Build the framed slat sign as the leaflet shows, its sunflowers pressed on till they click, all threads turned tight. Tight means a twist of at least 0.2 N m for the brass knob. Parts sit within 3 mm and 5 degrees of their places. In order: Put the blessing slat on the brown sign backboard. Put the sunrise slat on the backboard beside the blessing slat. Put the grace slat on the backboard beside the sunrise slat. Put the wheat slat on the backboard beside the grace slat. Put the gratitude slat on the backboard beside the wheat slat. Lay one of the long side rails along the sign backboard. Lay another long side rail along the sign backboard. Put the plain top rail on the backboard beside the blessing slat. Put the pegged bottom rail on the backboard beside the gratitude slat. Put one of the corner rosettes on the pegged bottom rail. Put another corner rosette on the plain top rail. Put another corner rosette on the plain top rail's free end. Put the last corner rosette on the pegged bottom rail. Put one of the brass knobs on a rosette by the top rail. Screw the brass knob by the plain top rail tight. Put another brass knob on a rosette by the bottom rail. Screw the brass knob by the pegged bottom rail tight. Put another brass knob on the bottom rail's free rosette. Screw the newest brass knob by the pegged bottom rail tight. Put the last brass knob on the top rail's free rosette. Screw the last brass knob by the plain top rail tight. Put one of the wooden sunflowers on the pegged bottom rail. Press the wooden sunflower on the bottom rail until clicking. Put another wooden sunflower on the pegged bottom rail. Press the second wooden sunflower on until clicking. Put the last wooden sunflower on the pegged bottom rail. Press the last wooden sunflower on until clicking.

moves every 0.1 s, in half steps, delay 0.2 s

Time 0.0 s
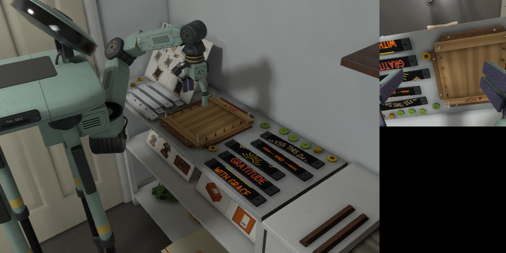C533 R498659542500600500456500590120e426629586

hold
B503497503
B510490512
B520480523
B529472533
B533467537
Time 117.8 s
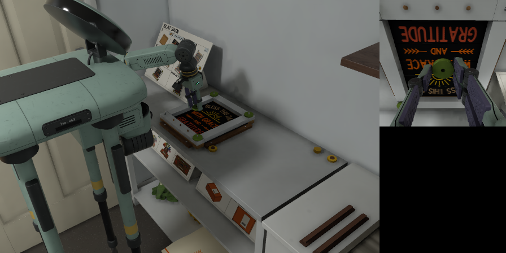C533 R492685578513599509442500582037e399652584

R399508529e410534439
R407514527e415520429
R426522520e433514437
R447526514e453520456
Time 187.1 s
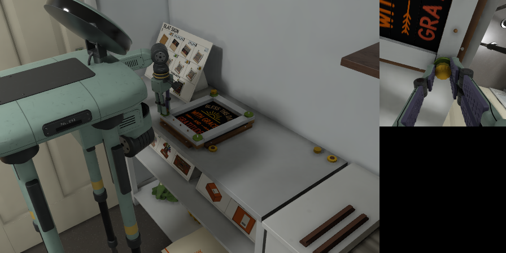C533 R464693586500600500423500436025e378650567

R499500501500616500500e504500502
R499500501501618501500e503496500
R499500501501618501500e503496500
R499500501501618501500e500494497
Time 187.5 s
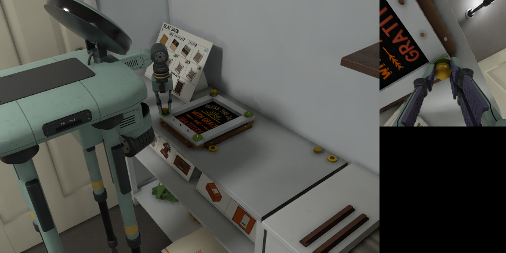C533 R464694586500600500401500514025e378651567

R500500503500618500500e504504504
R500500503500612500510
R500500503500574500506
hold
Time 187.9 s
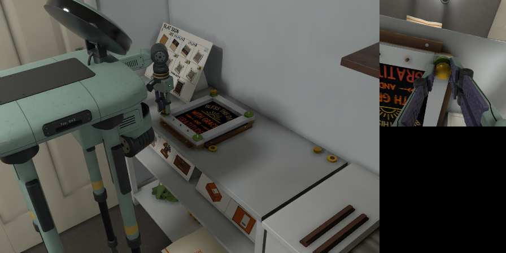C533 R464694586500600500443500582025e378653568

hold
hold
hold
R500500500501454501500e496468484
R500500500501408501500
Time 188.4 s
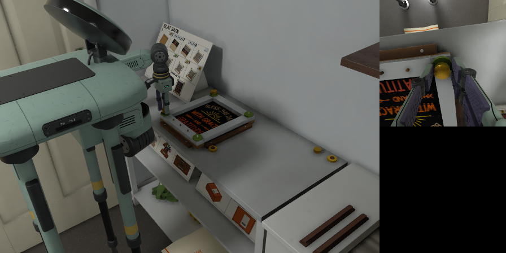C533 R464694587500600500454500589031e378655569

R499500499500384500500e494436464
R500500500501380499500
R500500500501382499500e498464477
R500498500500384500500e499494496
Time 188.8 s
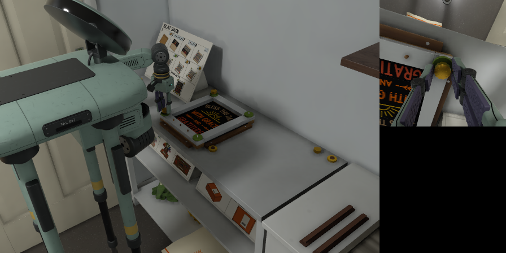C533 R464694587499600500411500545031e378643563

R500500500499384499500e499500499
R500500500500384500500e497500500
R500500500500380500500e499504501
R500500500500382500500e500496497
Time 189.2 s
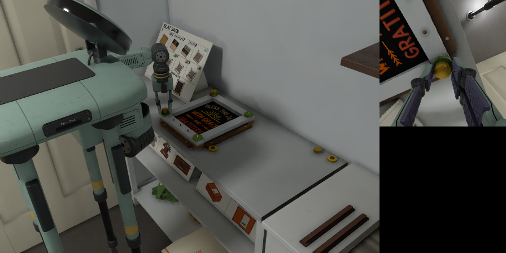C533 R464694587500600500407500464031e378642562

R500500500501380499500e500498497
R500500500501384501500e499502501
R500500500500384500500e500506503
R500500500500382500500e500504503
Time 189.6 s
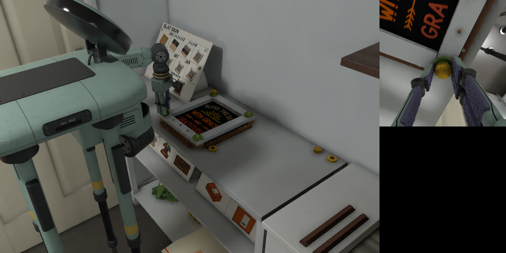C533 R464694587500600500464500407031e378642562

R500500500500384500500e499502501
R500500500500384500500e500500500
R500500500500380500500e500500500
R500500500500380500500e500500500
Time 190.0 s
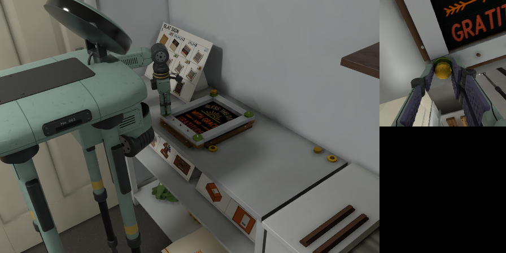C533 R464694587500600500544500410031e378642562

R500500500501384501500e500500500
R500500500501382501500e500500500
R500500500500384500500e500500500
R500500500501382499500e499500499
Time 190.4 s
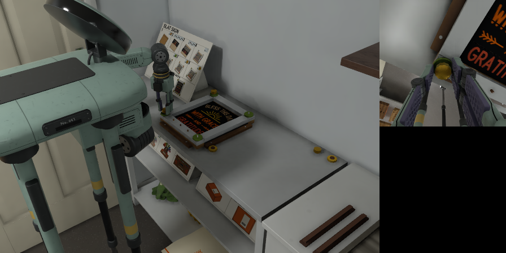C533 R464694587500600500596500473031e378642562

R500500500500382500500e500500500
R500500500500390500500e501496499
R500500500500428500500
R500500500500478500489e500504503
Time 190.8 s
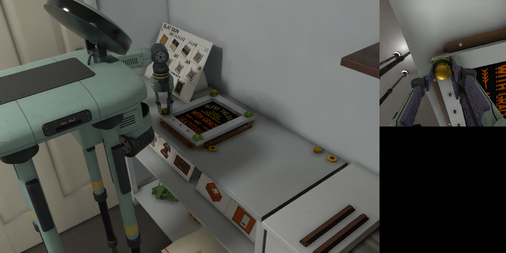C533 R464693587500600500585500553031e378642562

R500500500500542500500
R500500500500590500500
R500500500500616500500
R500500500500618500500e505530517
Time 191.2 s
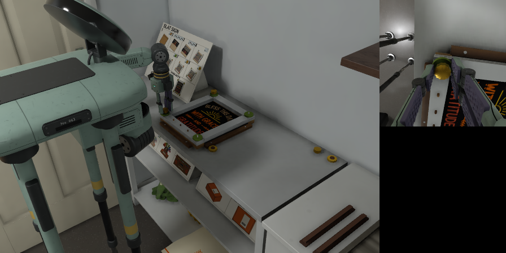C533 R464693587500600500584500554026e378646564

R500500500500620500500e500506503
R500500500500618500492e501502501
R500502500500616500500e500500500
R500502500500618500500e499494496
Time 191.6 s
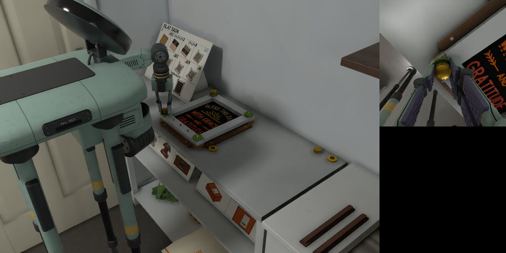C533 R464694587500600500597500474025e378650567

R500500500500618500500e500500500
R500500500500620500500e500502500
R500500500499620501500e497506503
R499500501499616501500e501500501
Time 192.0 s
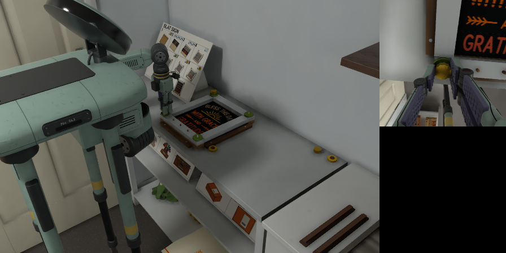C533 R464694587500600500545500411025e378650567

R499500501500618500500e500500500
R499500501500618500500e499498499
R499500501500616500500e500496497
R499500501500618500500e500496497
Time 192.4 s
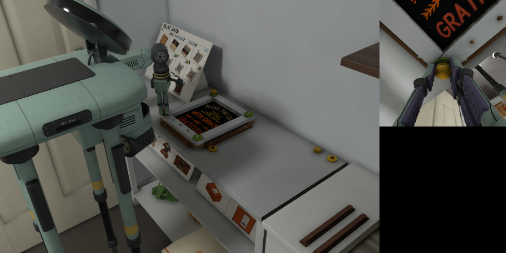C533 R464694587500600500464500407025e378651567

R499500501500618500500e499506501
R499500501500616500500e501502501
R499500501501616501500e503504503
R499500501501618501500e501500501
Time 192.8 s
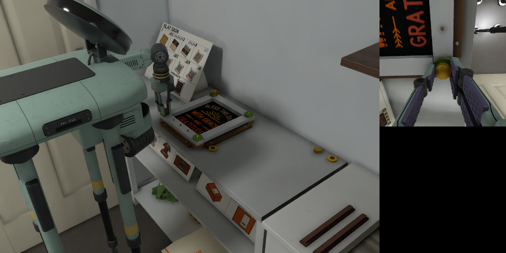C533 R464694586500600500407500463025e378651567

R499500501500618500500e500494497
R499500501500616500500e500506503
R499500501500620500500e503510506
R500500503500612500510e505512509
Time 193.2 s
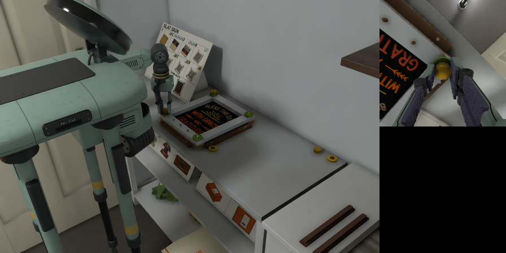C533 R464694586500600500410500544025e378651567

R500500503500572500506
hold
hold
hold
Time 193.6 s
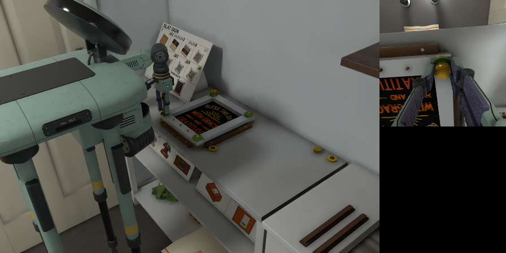C533 R464694587500600500453500589031e378654568

hold
R500502500500454500500
R500500500500408500500e495448472
R499500499501386501500
R499500499500384500500
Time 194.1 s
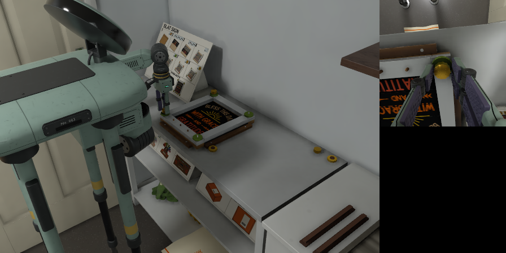C533 R464694587500600500437500577031e378649566

R500500500501386499500e499474484
R500500500500384500500e499502501
R500500500500384500500e499502501
R500500500500384500500e500496497
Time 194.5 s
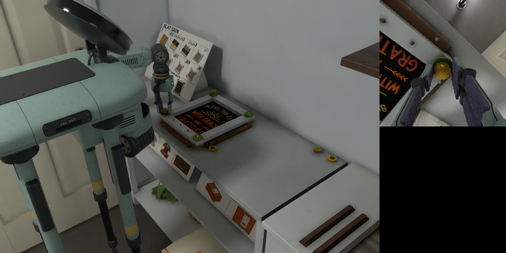C533 R464694587500600500400500506031e378642562

R500498500500384500500e499504501
R500500500500384500500e500502500
R500500500501384499500e499500499
R500500500500384500500e500506503
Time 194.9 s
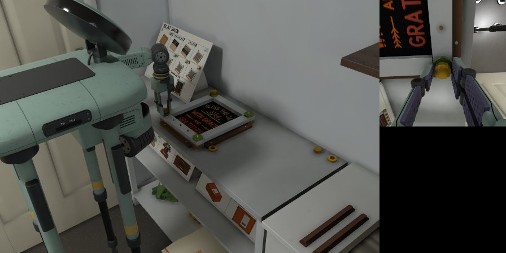C533 R464694587500600500428500430031e378642562

R500500500500384500500e500500500
R500502500500386500500e501496499
R500500500501384501500e499496499
R500500500500384500500e500500500
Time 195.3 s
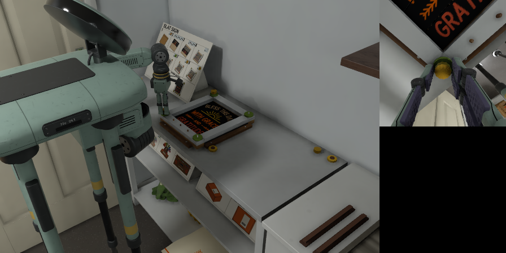C533 R464694587500600500503500400031e378642562

R500500500500384500500e500500500
R500500500500386500500e500500500
R500500500500384500500e500500500
R500500500500384500500e500502500
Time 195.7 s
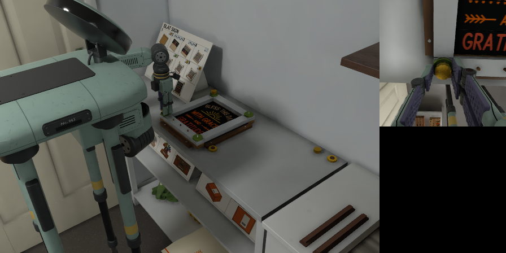C533 R464694587500600500575500434031e378642562

R500500500501382501500e500500500
R500500500501390501500e500494497
R500500500500430500500
R500500500500480500486
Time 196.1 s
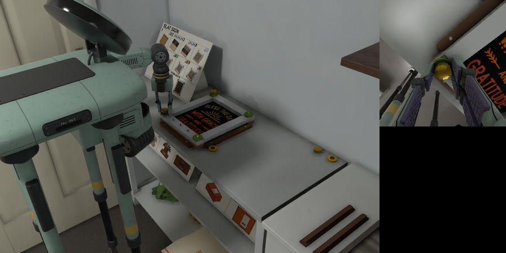C533 R464694587500600500599500510031e378641562

R500500500500538500500
R500500500500584500500
R500500500500610500500
R500500500500614500500e502542523
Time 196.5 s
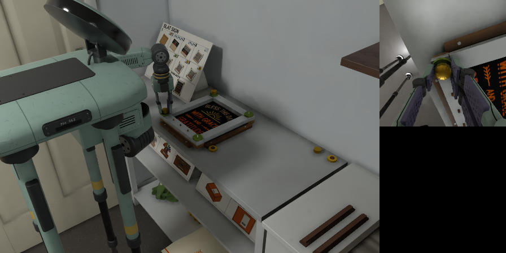C533 R464694587500600500599500512026e378645564

R500500500499612499500e501526513
R500500500499612499500e501504501
R500500500500612500500e497504500
R499500499500614500500e499500499
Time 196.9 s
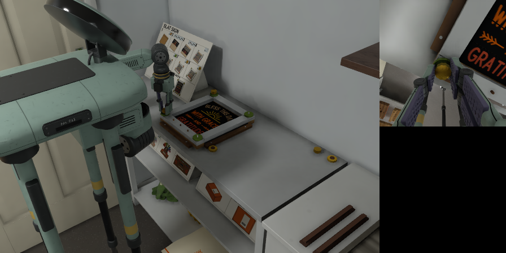C533 R464694587500600500579500438025e378651567

R499500499499612501500e496500498
R497500500499610501500e501502501
R499500501499610501500e500498500
R499500501499610501500e497500500
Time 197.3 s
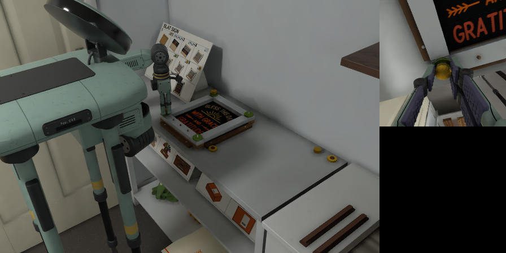C533 R464694587500600501510501400025e378651567

R499500501500612500500e503498500
R499500501499614501500e500498500
R499500501499612501500e499502501
R499500501500612500500e500496497
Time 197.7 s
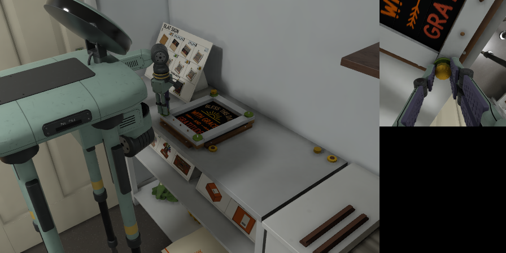C533 R464694586500600500436500423025e378651567

R499500501500610500500e500500500
R499500501501614501500e500498500
R499500501501614501500e500498500
R499500501500612500500e501502501
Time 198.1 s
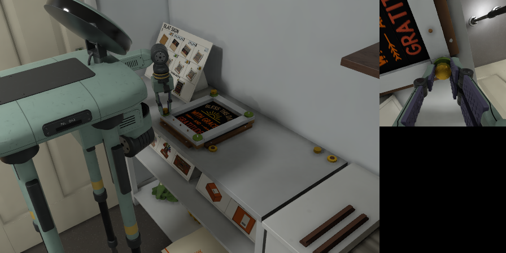C533 R464694586500600500400500492025e378651567

R499500501500612500500e501496499
R500500503501604501500e501504504
R499500501501568501500
R499500501500530500500
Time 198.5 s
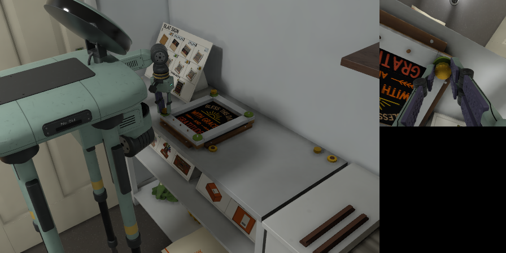C533 R464694586500600500423501564025e378651567

R499500501
hold
R499500501501502501500
R499500501501512501490
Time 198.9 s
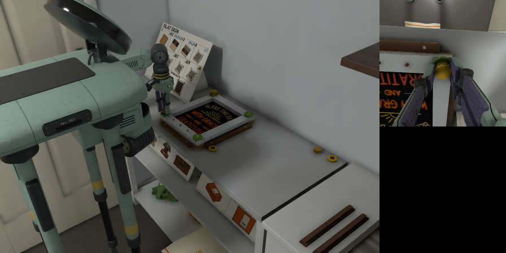C533 R464694586500600500439500579025e378653568

R499500501500518500500
R499500501500516500500
hold
hold
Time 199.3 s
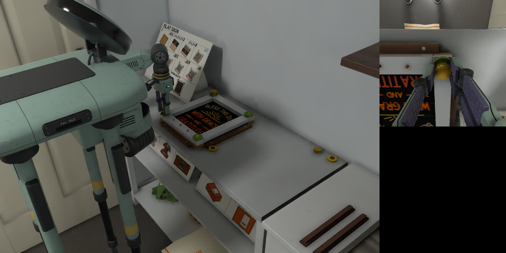C533 R464694586500600500445500584025e378654568

hold
hold
R500500500500500500500
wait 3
R500500500500500500510
R500500500500500500507
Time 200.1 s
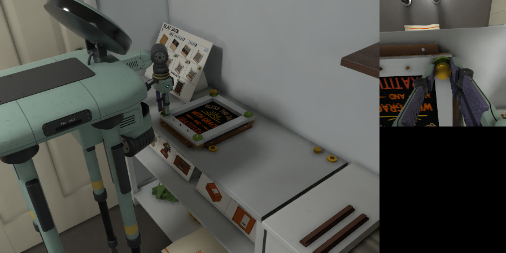C533 R464694586500600500447500585025e378655569

hold
hold
R499492501500498500500
R494474503501496501500
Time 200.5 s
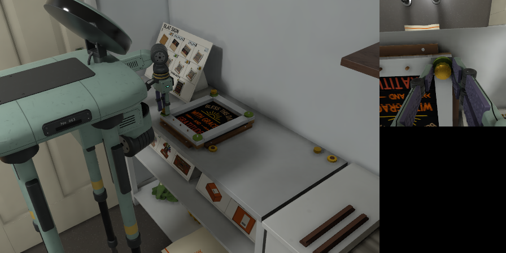C533 R464694586500600500447500585032e378655569

R480464511501490501500
R452472525500478500500
R431486540500466500500e459500453
R422496551500462500500e460474436
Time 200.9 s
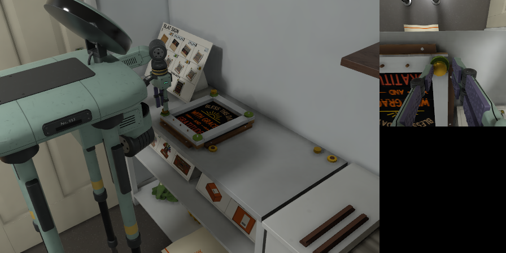C533 R460688589500600500441500580032e376653566

R429500559500462500500e471464442
R434500567500460500500
R441500575501462501500
R445502579501462501500
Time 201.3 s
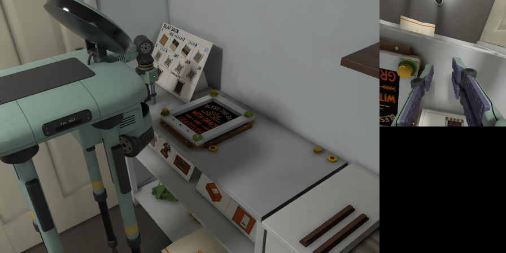C533 R445688600500600500421501561032e369649555

R448502579501462501500
R451502579501462501500e510490507
R452500581501462501500
R455500581501462501500
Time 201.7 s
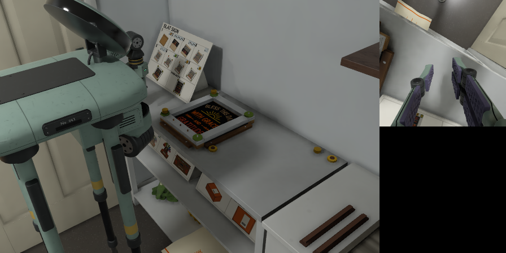C533 R433688616500600499407500537032e370649555

R455502583501460501500
R455502583501462501500
R456502582503462500500
R458502584503462500500
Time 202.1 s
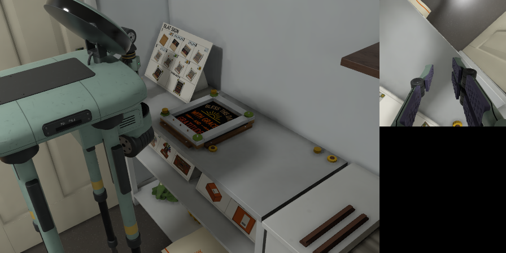C533 R423689633500600499401500511032e374648560

R458502584501462501500
R458500584501462501500
R459502585503462503500
R461504584504462502500
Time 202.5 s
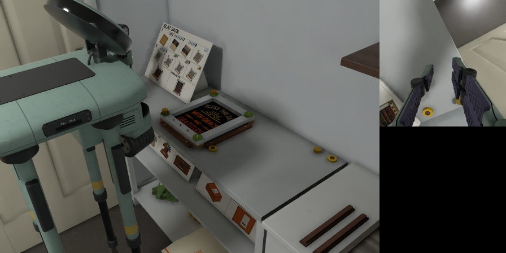C533 R413689650500600499401500483032e381648568

R461510584503462500500
R459518582501462501500
R467528573501464501500
R478540553503470503500
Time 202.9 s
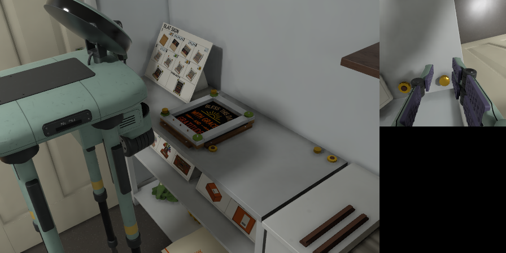C533 R404691666501600499410500457032e392650579

R486540535503476503500
R497524517
hold
R501500501
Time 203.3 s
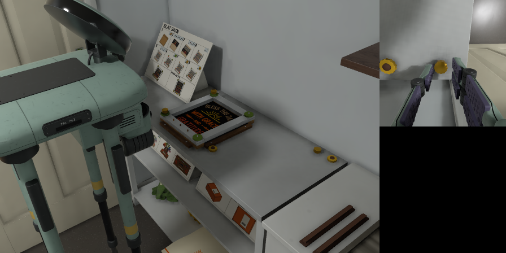C533 R400697674500600499418499442032e400654586

hold
R501506501
R504522504
R503534506
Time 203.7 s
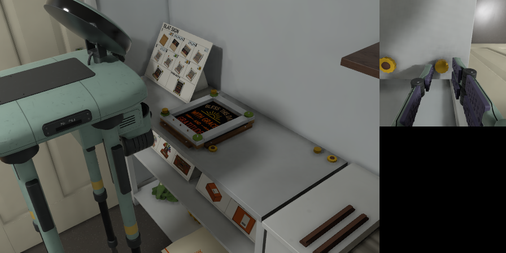C533 R400698674499600500418500443032e400654585

R501534504
R500524503
R500510500
hold
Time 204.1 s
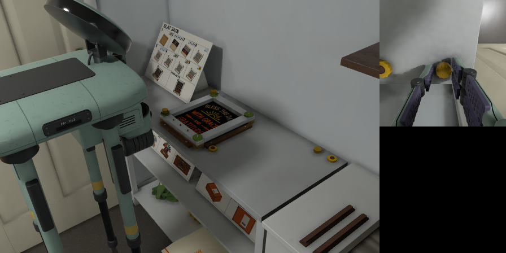C533 R400704675499600500418499443032e399657586

hold
R500500500500500500488
hold
hold
hold
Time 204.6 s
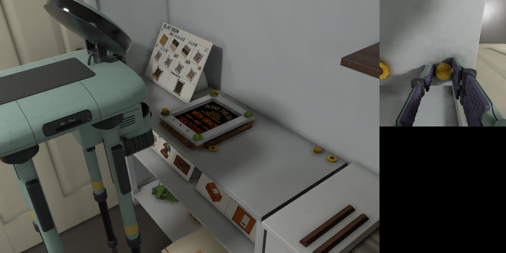C533 R400704675499600500418499443031e399657586

hold
hold
hold
R500500500500500500490
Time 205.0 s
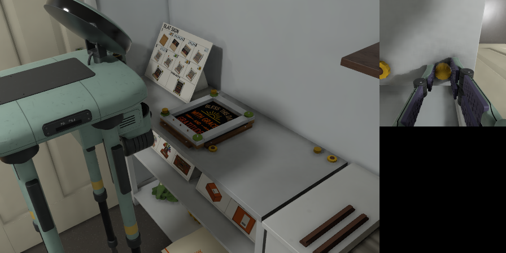C533 R400704675499600500418499443026e399657586

hold
hold
hold
hold
R501476499500496500500
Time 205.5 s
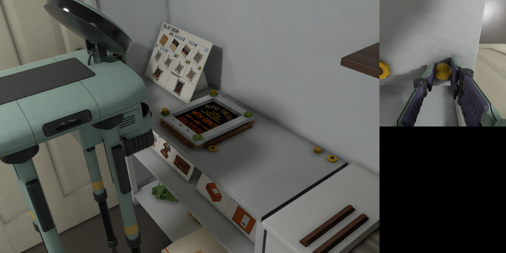C533 R400704675499600500418499443025e399657586

R504450496500490500500
R515424483501478499500
R527418467500468500500
R543428446500464500500
R559446428499462499500
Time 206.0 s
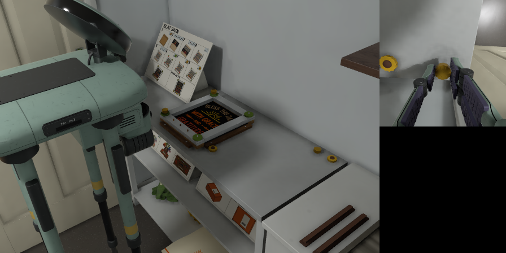C533 R402694673500600501425500434025e398651583

R565470417499462499500
R569486413499460499500
R572496410499460499500e459474456
R572500410497460497500e466480461
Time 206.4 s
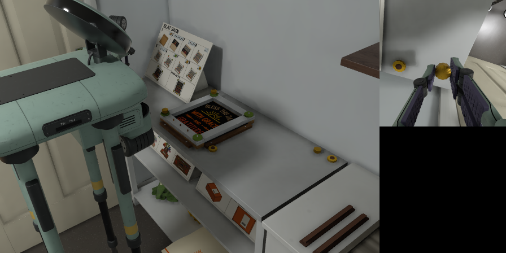C533 R414684659499600501445500417025e387644573

R571500412497462497500e471502475
R574500412497460497500e475506479
R571502415497462500500e484498482
R572500413497462500500e489500488
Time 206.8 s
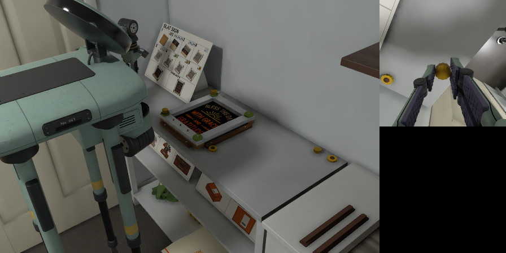C533 R430684641499600501470501405025e381642566

R572500413499462499500e492506494
R572500413499462499500e497496494
R571500412499460499500e501500501
R572500410499460499500e505500506
